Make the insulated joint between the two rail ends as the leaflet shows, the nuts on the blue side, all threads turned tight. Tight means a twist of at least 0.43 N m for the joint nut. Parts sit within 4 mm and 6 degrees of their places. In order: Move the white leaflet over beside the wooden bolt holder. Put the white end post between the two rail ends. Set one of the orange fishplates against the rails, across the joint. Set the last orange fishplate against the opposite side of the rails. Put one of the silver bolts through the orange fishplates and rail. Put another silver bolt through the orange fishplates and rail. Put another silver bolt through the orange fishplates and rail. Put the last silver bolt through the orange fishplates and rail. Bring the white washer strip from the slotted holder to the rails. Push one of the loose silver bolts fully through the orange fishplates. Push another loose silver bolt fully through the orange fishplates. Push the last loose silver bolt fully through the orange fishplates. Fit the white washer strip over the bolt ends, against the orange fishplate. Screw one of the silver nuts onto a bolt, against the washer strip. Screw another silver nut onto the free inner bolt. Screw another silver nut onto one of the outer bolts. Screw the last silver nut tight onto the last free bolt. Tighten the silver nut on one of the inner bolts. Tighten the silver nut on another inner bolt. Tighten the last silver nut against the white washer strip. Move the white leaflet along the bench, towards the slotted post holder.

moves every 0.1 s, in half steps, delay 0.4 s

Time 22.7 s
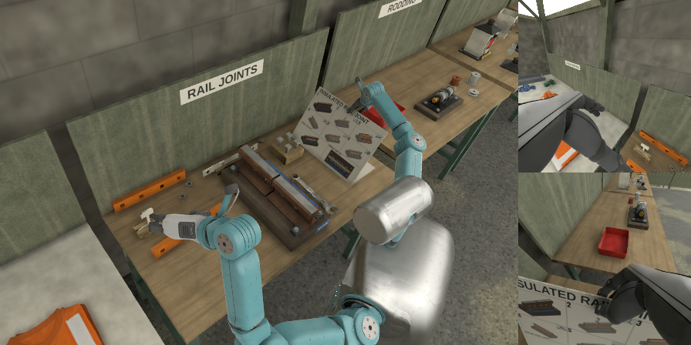C547 R629770605445580524579541546000t513538624i524551625m502552625e666741518 L468681380488571570598500518096t515512623i521394624m504394625e517711318

R500500500t501488500i500514500m501512500
Rt502489500i500513500m502512500
Ri500509500
Rm502504500
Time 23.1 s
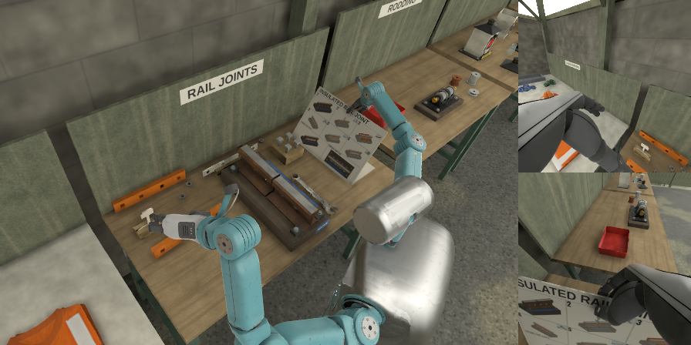C547 R629770605444580523578542546003t513536624i524554625m503555625e666741518 L468681380488571570598500518096t515512623i521394624m504394625e517711318

hold
Rt500500501
Rm501500500
hold
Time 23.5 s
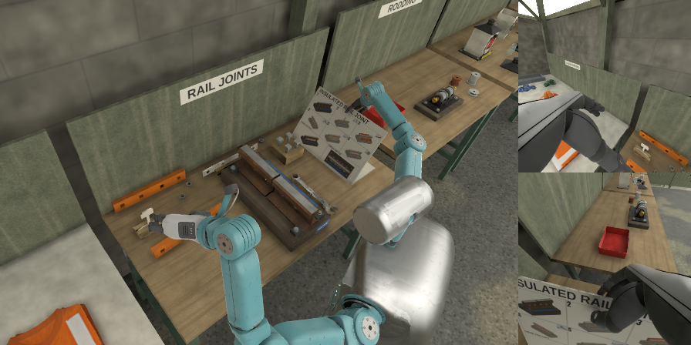C547 R629770605445580523579541546027t515525624i524567625m505568625e666741518 L468681380488571570598500518096t515512623i521394624m504394625e517711318

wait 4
R498502501
hold
hold
hold
R510476510
R521454519
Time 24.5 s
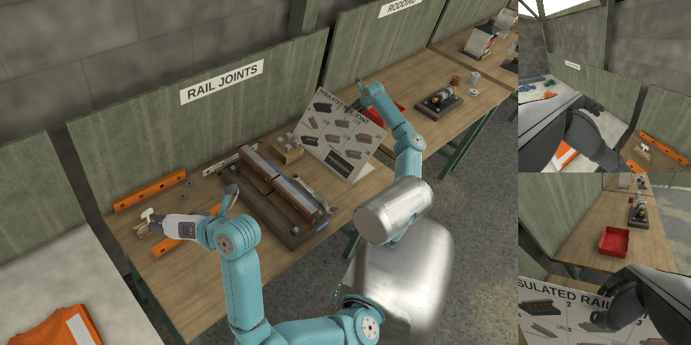C547 R629770605444580523579541546028t515525625i524568625m507568625e666741518 L468681380488571570598500518096t515512623i521394624m504394625e517711318

R522446521
R520454518
R512472508
hold
R501500502
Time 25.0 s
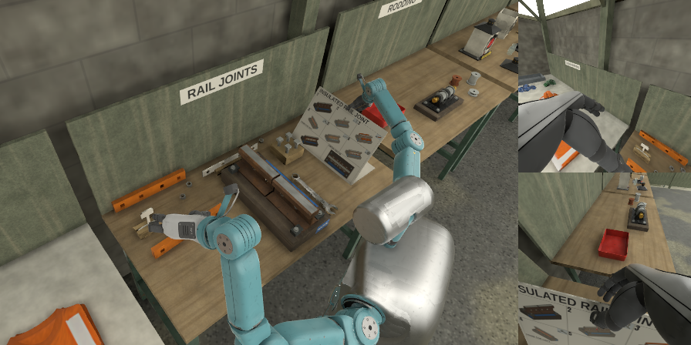C547 R631765607444580523578541546028t515525625i524568625m507568625e663740519 L468681380488571570598500518096t515512623i521394624m504394625e517711318

hold
hold
hold
Rt500496501i500506502m500502501
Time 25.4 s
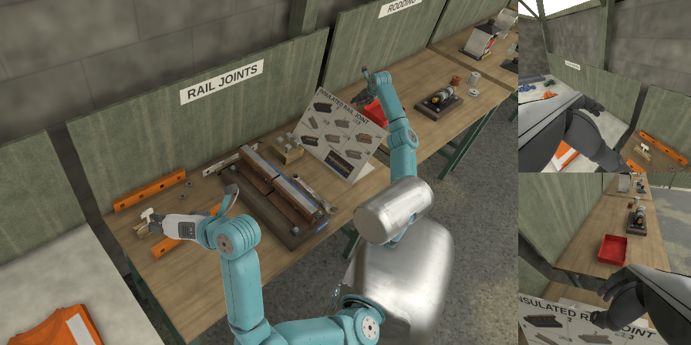C547 R634759609444580523578541546028t515525625i524568625m507568625e658737520 L468681380488571570598500518096t515512623i521394624m504394625e517711318

Rt500485502i500517503m500512502
Rt500472501i498530501m499523503
Rt500469498i497530497m498530500
Rt500476496i498521496m498524499
Ri499509497m498517497
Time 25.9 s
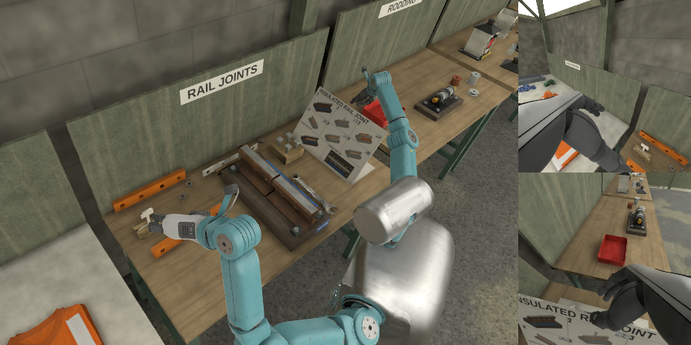C547 R634759609444580523579541546032t515523625i524571626m507569626e658737520 L468681380488571570598500518096t515512623i521394624m504394625e517711318

hold
hold
hold
hold
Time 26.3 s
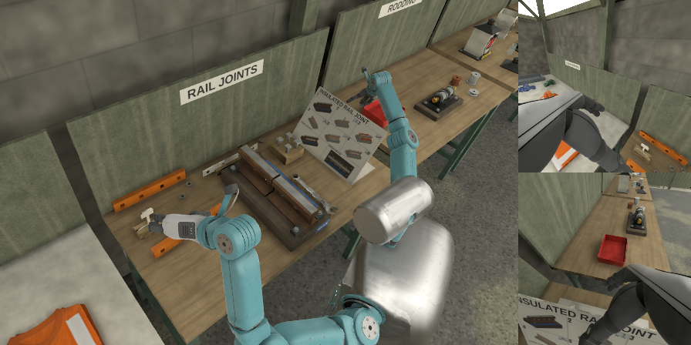C547 R634759609445580523579541546095t515491624i521602625m505600627e658737520 L468681380488571570598500518096t515512623i521394624m504394625e517711318

hold
R497480484504480489500t500508501i500493501m500497500
R489462468511460478500t500514501i500487501m500491500
R461454446514450473500t500516501i500485501m500487500
R429458432511446473500t500514500i500487500m500487500
R406470427511450475500t500514500i500487500m500488500
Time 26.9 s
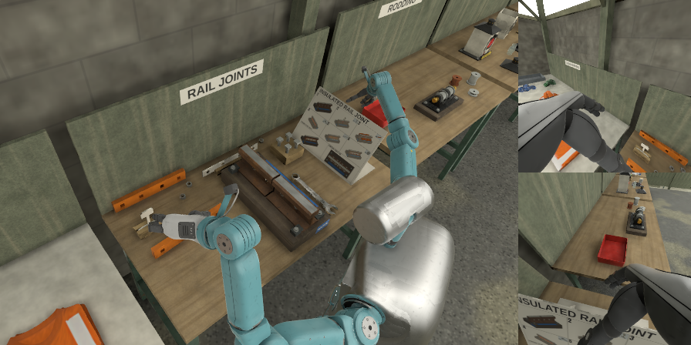C547 R634759609445580523579541546096t515488623i521605624m504606625e658737520 L468681380488571570598500518096t515512623i521394624m504394625e517711318

R399478428509456480500t500514500i500488500m500488500
R398486429507460484500t500514500i500488500m500488500
R395492429506462485500t500510500i500490500m500488500
R393498430504466486500t500502500i500495500m500488500e466494512
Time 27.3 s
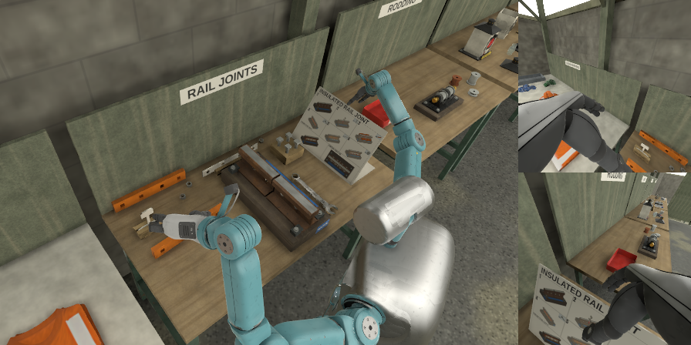C547 R626751599454588513564523573073t515504624i521590625m504594625e665738518 L468681380488571570598500518096t515512623i521394624m504394625e517710318

R393502430504468489500t500501500i500496500m500495500e459492510
R393504430504468489500t500502500m500495500e455494508
R396508430504470489500t501507499i500494499m500499499
R396510430504470489500t500501500i500499500m500498500
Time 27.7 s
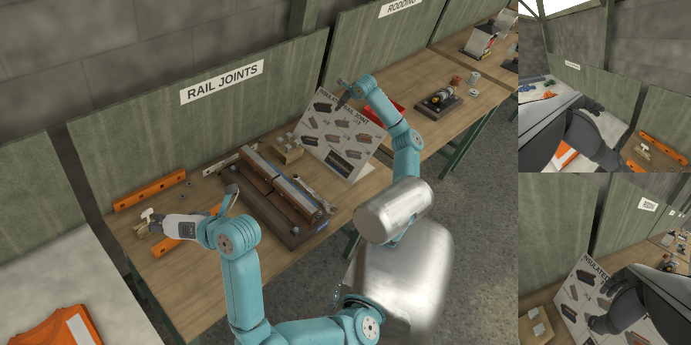C547 R605748584464593507542510590043t515520624i521575625m504580625e662738519 L468681380488571570598500518096t515512623i521394624m504394625e517711318

R396512430505472491500t500505500i500497500m500498500
R398516429504472492500t500498501i500502501m500499501
R399518428502472490500i500502500
R399520428502472490500e428492494
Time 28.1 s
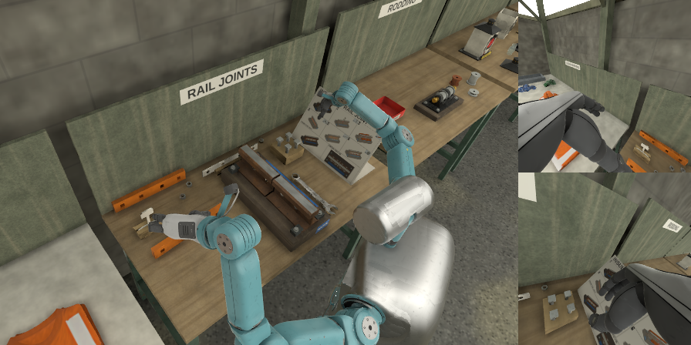C547 R583749569471596503520504598034t515522624i521571625m504572625e652737521 L468681380488571570598500518096t515512623i521394624m504394625e517710318

R399522428504472492500
R401524426504474492500
R403530427504474492500
R403532427502472493500
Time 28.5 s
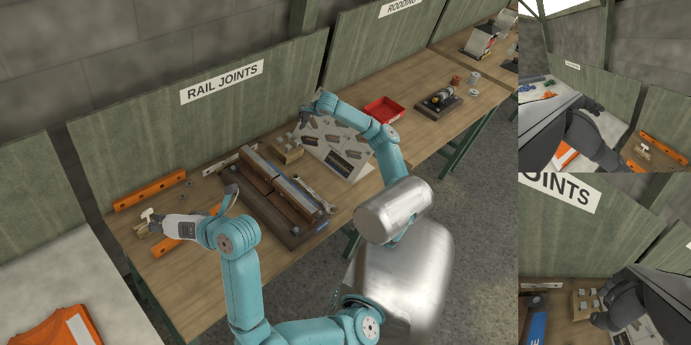C547 R561752554478598500500500600032t515523625i521570626m504571625e637737522 L468681380488571570598500518096t515512623i521394624m504394625e517710318

R405534425502472493500
R407536424502474493500e424502467
R408538423502474493500
R411540423503474495500
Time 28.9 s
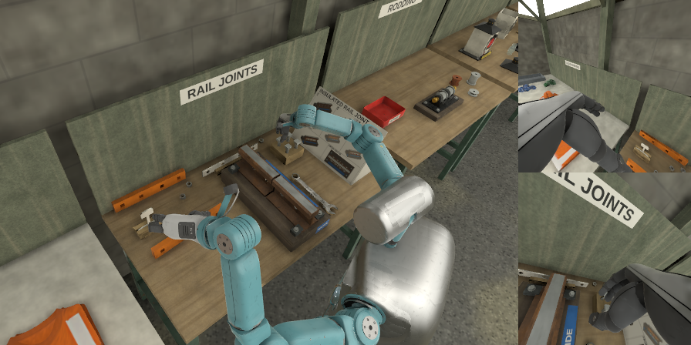C547 R540757538485599499480498598034t515522625i521571625m504571626e620737519 L468681380488571570598500518096t515512623i521394624m504394625e517710318

R411546423503474495500
R414550423502476493500
R418558425502476493500
R425564427503476495500e441518440
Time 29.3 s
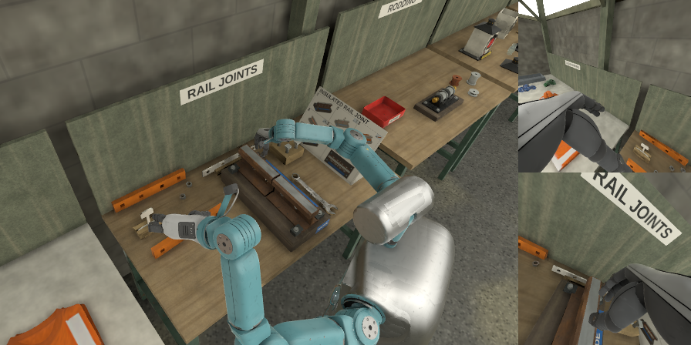C547 R520765522491600498461498592034t515522625i521571625m504571626e603738512 L468681380488571570598500518096t515512623i521394624m504394625e517710318

R433570434502478496500
R452566451500484497500
R473556470502490499500
R488534489
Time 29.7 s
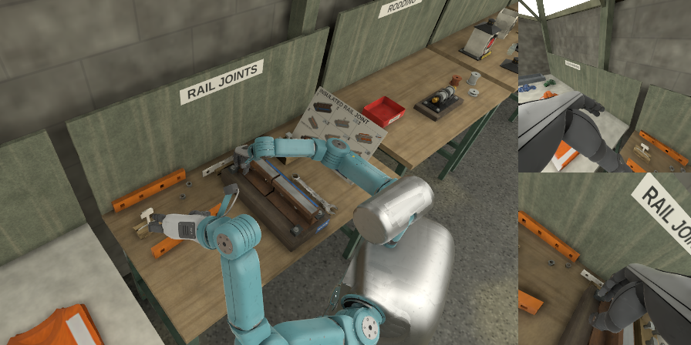C547 R501776506497600499445500583034t515522625i521571625m504571626e587742500 L468681380488571570598500518096t515512623i521394624m504394625e517710318

hold
hold
hold
R500500500 B502502500
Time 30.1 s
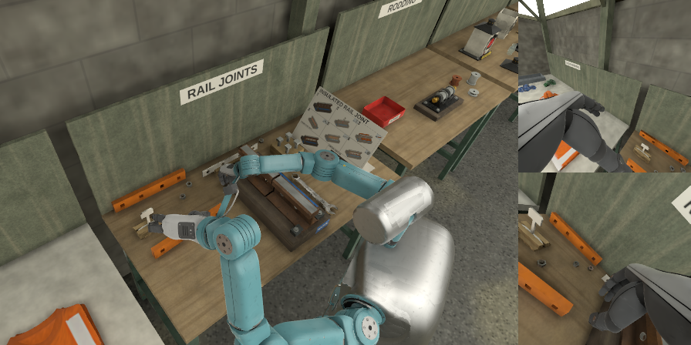C547 R491789495501600500435500576034t515522625i521571625m504571626e579747490 L468681380488571570598500518096t515512623i521394624m504394625e517710318

B507508500
B514516500
B522524499
B529531499
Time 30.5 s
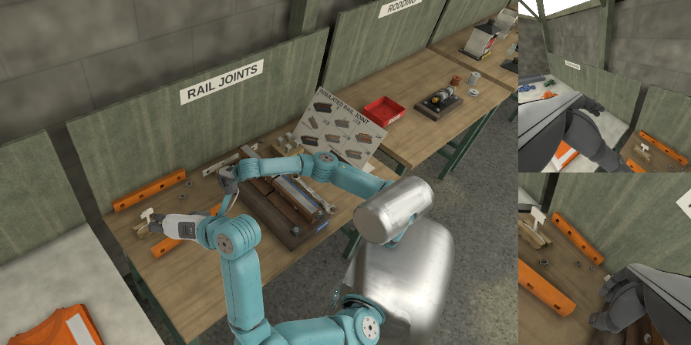C547 R490791495500600500434500575034t515522625i521571625m504571626e579747490 L468681380488571570598500518096t515512623i521394624m504394625e517710318

B534537499
B538542500
B542545499
B544547499
